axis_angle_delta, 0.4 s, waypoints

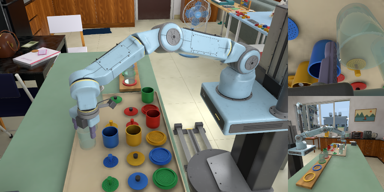R 701 271 893, 1 0 -100, 75 -66 1, 72. Base. Camera 587 881 1428, -9 -84 -54, -99 11 0

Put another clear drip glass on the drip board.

position: 0.0 0.0 0.0; gripper: 3.3
base: 0.0 0.0 0.0
